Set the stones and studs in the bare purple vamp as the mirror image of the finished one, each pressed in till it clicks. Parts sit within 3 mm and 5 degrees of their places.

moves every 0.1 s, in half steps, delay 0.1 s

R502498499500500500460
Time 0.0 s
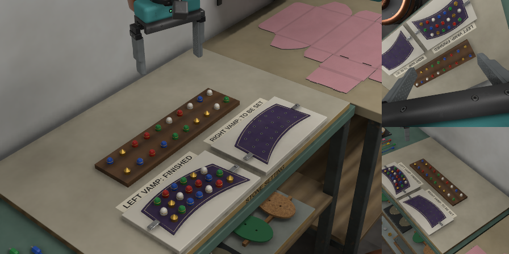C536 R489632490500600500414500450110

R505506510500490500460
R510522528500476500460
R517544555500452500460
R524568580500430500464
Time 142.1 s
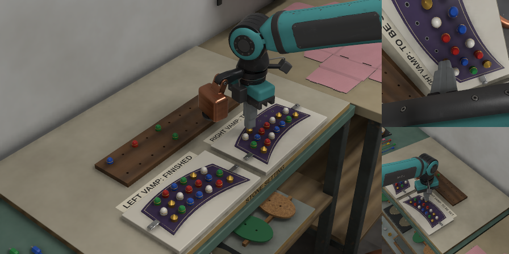C536 R532699529500600500557500418000

R502526499
R502526499500500500500
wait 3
R502502499
R499482498501500498526
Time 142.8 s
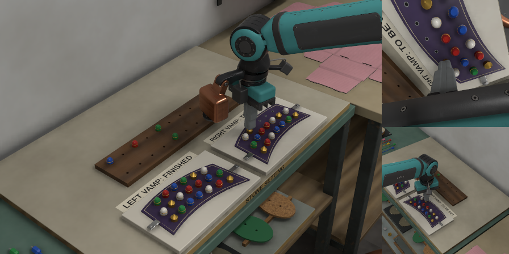C536 R532699529499600500557500418000

R480474496
R456468495500500500500
R421474493
R390484492
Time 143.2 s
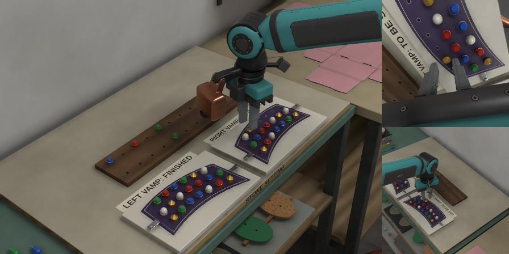C536 R530696528500600500557500418026

R369494492
R359498491
R355500490
R357504488
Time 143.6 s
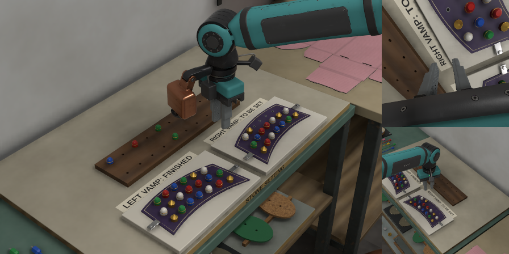C536 R512695527500600500557500418026

R376512490
R402518492
R439516494
hold
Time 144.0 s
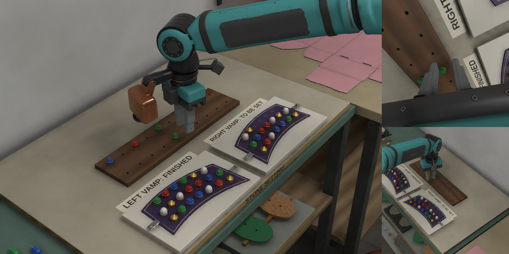C536 R490697526501600500557500418026

hold
R498498499
hold
hold
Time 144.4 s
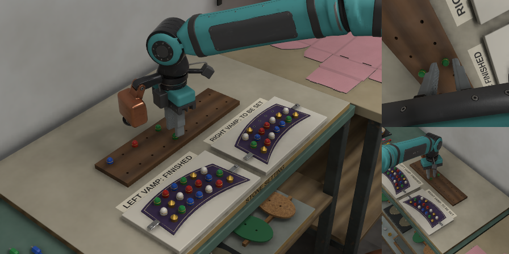C536 R488698525500600500557500418026

hold
R502510499
R502522501
R502526501
R502522501
hold
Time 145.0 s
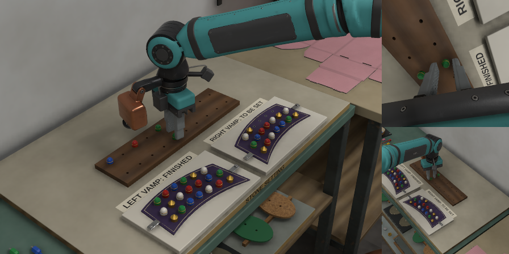C536 R488701525500600500557500418026

hold
hold
R502498499500500500474
hold
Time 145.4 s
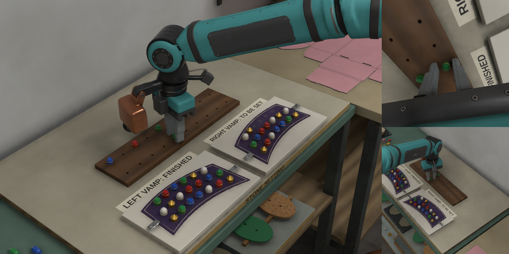C536 R488702526500600500557500418026

hold
hold
R502494499
R502478499
R506460500
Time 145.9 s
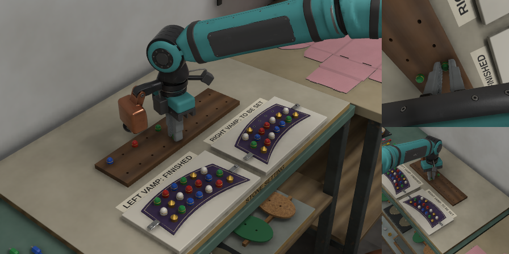C536 R488702525500600500557500418014

R526446504
R553444510
R592456515
R623472520
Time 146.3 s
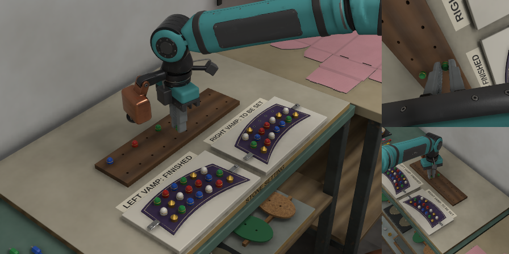C536 R491695526500600500557500418014

R646488523
R657494526
R659500527
R656502528
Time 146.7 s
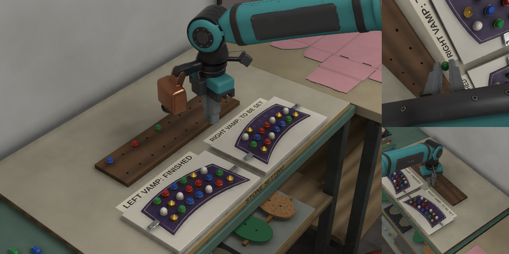C536 R512693530500600500557500418014

R637506524
R611510519
R574508512
hold
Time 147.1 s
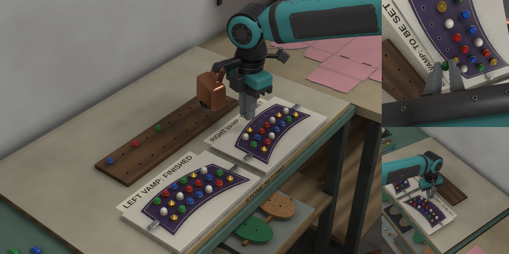C536 R532694534500600500557500418014

hold
hold
hold
R502512499
R502524499
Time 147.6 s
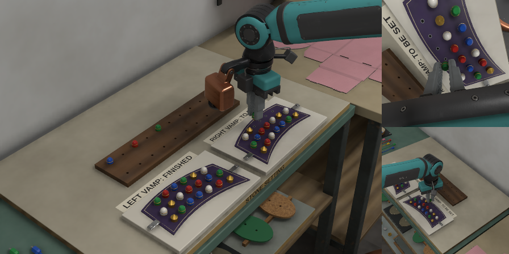C536 R535695535500600500557500418014

R502532499
R502530499
R502524499
R501516498
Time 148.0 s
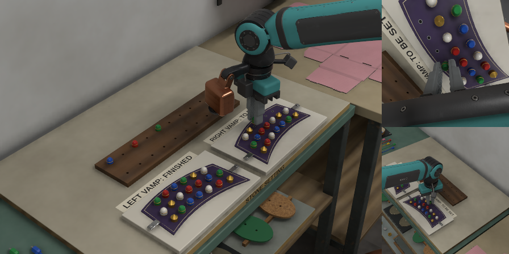C536 R536699535500600500557500418014

R502512499
hold
hold
hold
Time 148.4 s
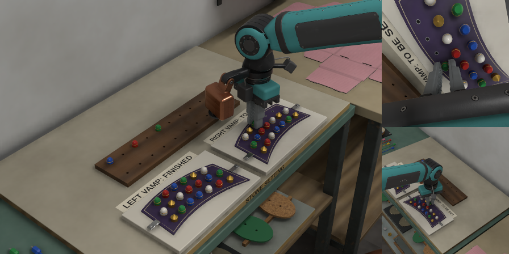C536 R536701534500600500557500418014

R502500499500500500510
R502500499500500500505
hold
hold
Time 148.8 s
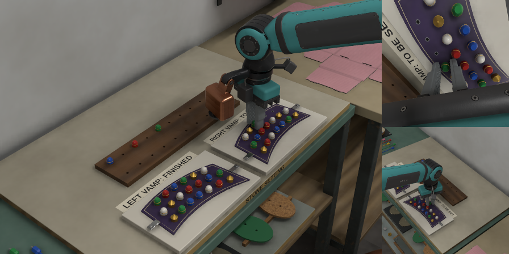C536 R536702534500600500557500418019

R500490500
R500474500
R502466501
R502466499
R502476499
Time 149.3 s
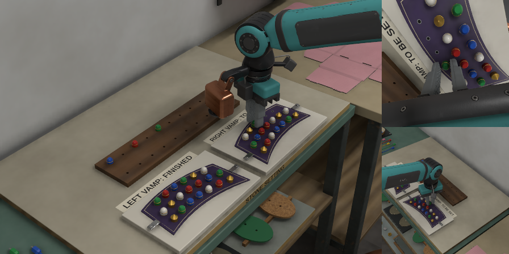C536 R536699535500600500557500418019

hold
hold
hold
R502498499500500500482
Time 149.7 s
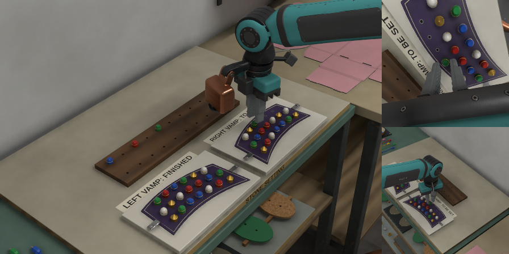C536 R536697535500600500557500418019

hold
hold
hold
R500502500
R500512500
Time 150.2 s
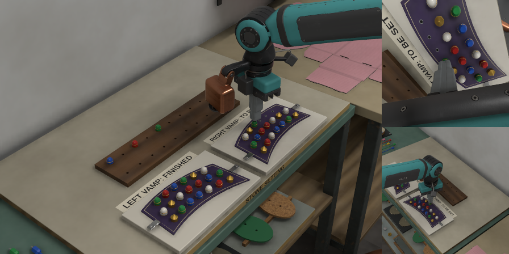C536 R536697534500600500557500418000

R501522498
R502532499
R502530499
hold
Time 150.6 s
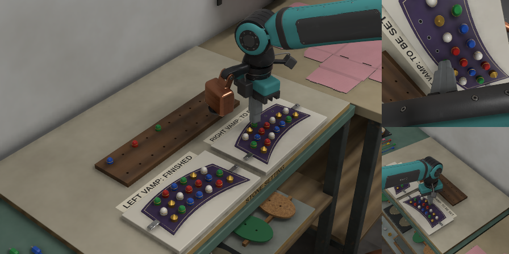C536 R536699535500600500557500418000

hold
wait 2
R502504499
R499484498501500498526
R482474490
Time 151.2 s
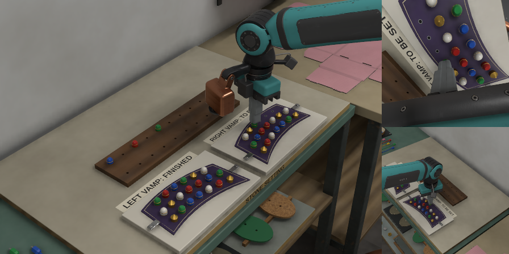C536 R536699535500600500557500418000

R457468483500500500500
R424472469
R394484462
R374494454
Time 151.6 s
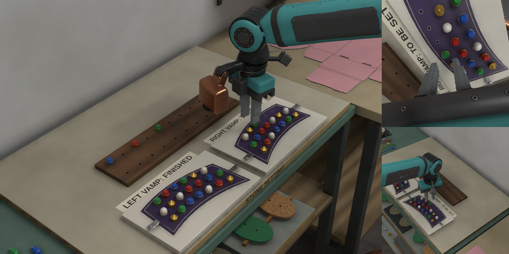C536 R531695533500600500557500418026

R364496451
R363498448
R363498448
R361498448
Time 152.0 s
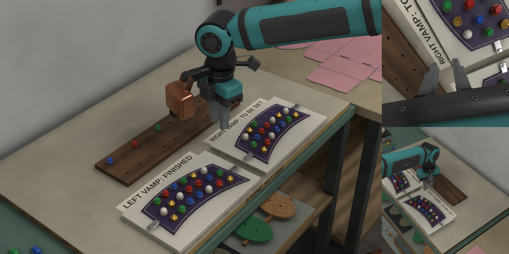C536 R509695525501600500557500418026

R361498450
R361498450
R362498450
R362496450
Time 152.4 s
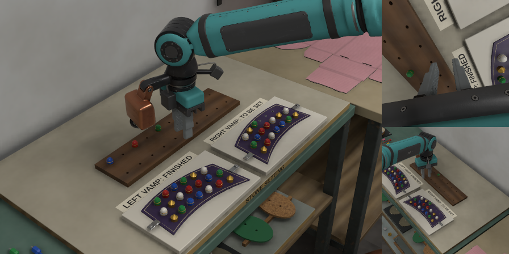C536 R490695518501600500557500418026

R362498450
R361500448
R365504449
R384512457
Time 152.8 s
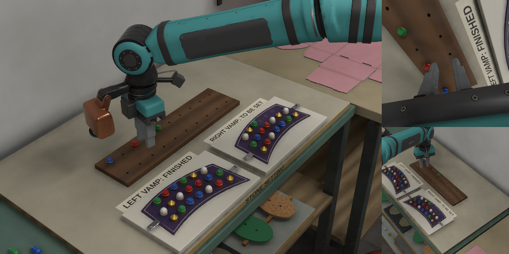C536 R469695511501600500557500418026

R407518464
R442516478
hold
R489502495
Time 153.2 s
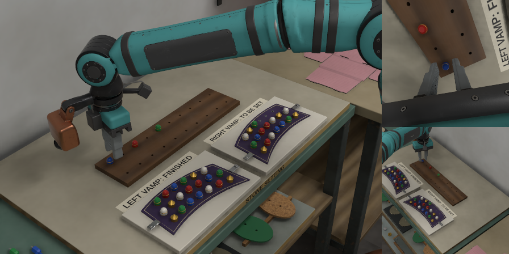C536 R453697504501600500557500418026

hold
hold
hold
R502510499
R504522499
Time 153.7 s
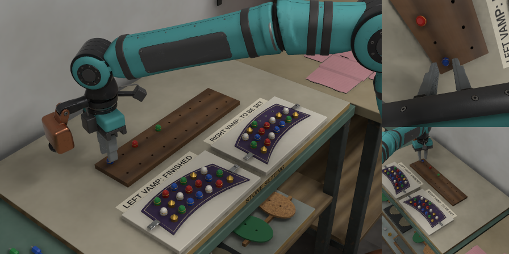C536 R451698504500600500557500418026

R504526499
R502522501
R502510501
hold
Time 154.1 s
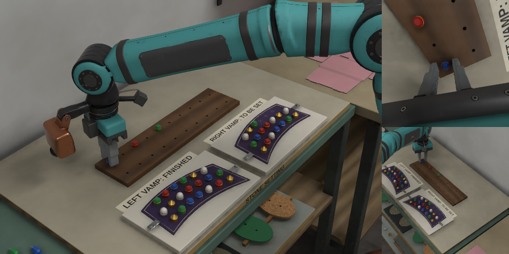C536 R451702504500600500557500418026

hold
R502498499500500500474
hold
hold
hold
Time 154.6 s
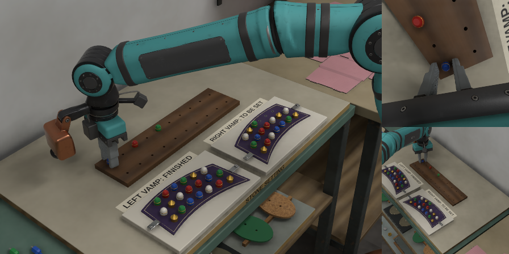C536 R451702504500600500557500418024

hold
hold
R502492499
R502476499
R506458502
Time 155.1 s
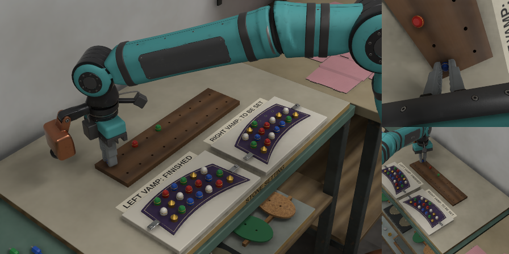C536 R451702504500600500557500418014

R524446509
R549444519
R584458532
R615472543
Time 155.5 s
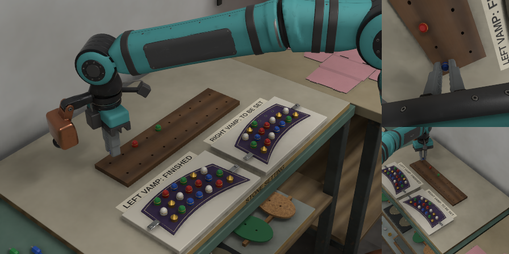C536 R456695506500600500557500418014

R635488551
R646494556
R648496557
R650498558
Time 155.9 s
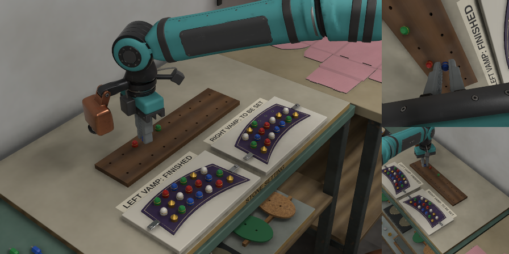C536 R474693513500600499557500418014

R648498557
R648498557
R648496557
R650496558
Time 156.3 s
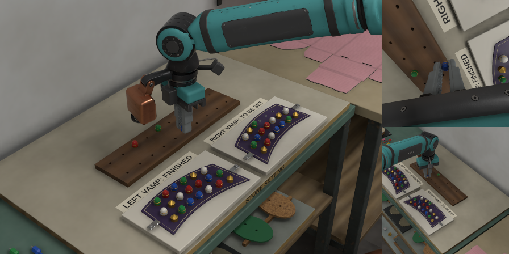C536 R498693523500600499557500418014

R650496558
R650498558
R650500558
R646502556
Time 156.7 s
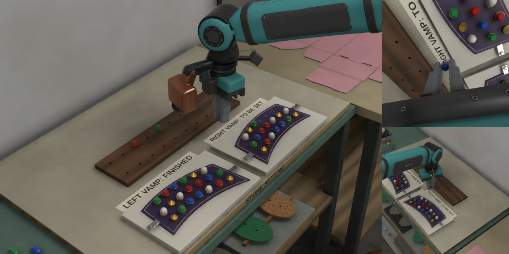C536 R518693531500600499557500418014

R627506551
R603508539
R565508526
R536504513
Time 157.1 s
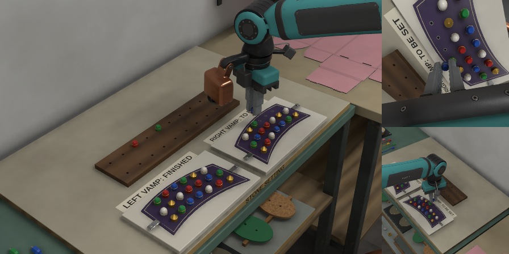C536 R538695539500600499557500418014

hold
hold
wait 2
R502512499
R502524499
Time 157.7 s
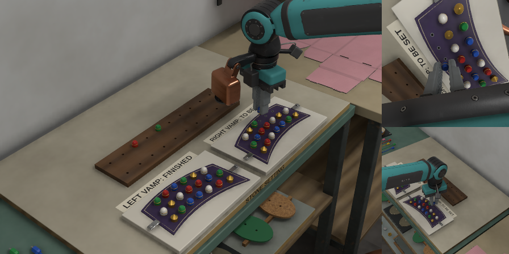C536 R539695540500600500557500418014

R502532499
R502530501
R502524499
R502516499
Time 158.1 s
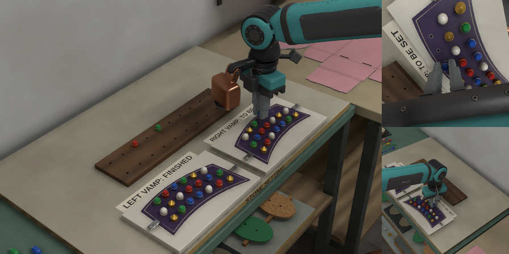C536 R539699540500600500557500418014

R502510499
hold
hold
hold
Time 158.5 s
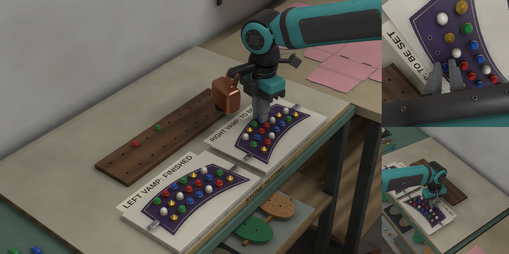C536 R539701540500600500557500418014

R502500501500500500510
R502500501500500500505
hold
hold
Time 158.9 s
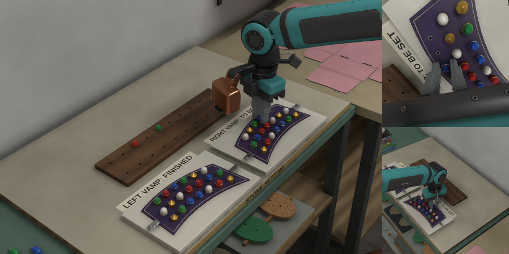C536 R539702540500600500557500418019

R501490498
R501474498
R501466498
R502466499
R502476499
